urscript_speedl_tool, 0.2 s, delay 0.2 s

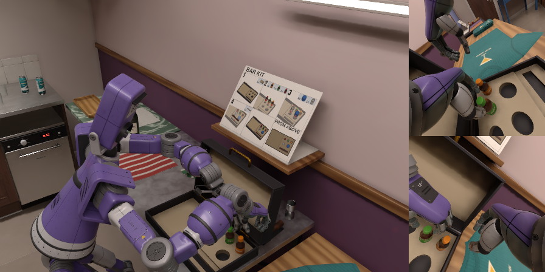R 173 887 930, 0 100 0, 84 0 54, 29, tips 15 25 124, 21 69 126, 4 69 125, -12 69 122. L 100 964 1022, 3 100 0, -77 2 63, 38, tips 15 -20 125, 21 -73 126, 4 -74 126, -12 -73 122. Base. Camera 1077, 0 48 88, 100 0 0

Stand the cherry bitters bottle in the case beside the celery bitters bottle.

speedl(in_tool([0.000, 0.000, 0.000, 0.00, 0.00, 0.00]), a=5) # right
rq_move(180) # right
set_thumb([0.000, 0.000, 0.000]) # right
set_index([0.000, 0.000, 0.000]) # right
set_middle([0.000, 0.000, 0.000]) # right
set_ring([0.000, 0.000, 0.000]) # right
speedl(in_tool([-0.042, 0.227, -0.025, -0.02, 0.28, -0.36]), a=5) # left
rq_move(154) # left
set_thumb([0.000, 0.000, 0.000]) # left
set_index([0.000, 0.000, 0.000]) # left
set_middle([0.000, 0.000, 0.000]) # left
set_ring([0.000, 0.000, 0.000]) # left
set_base([0.000, 0.000, 0.00])
